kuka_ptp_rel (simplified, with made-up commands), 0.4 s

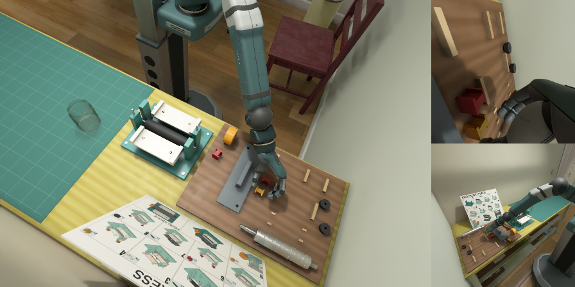R joints 41 56 76 -4 -53, 617 -511 61, -1 -63 -77, 100 -2 0, 41, tips 22 20 125, 21 76 126, 4 75 125. Torso joints 694. Base. Camera 527 -803 790, -14 44 -89, 88 47 9

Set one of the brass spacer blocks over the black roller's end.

PTP_REL {A1 0.08, A2 1.75, A3 -0.63, A4 -1.13, A5 -0.05}
GRIP(40.3)
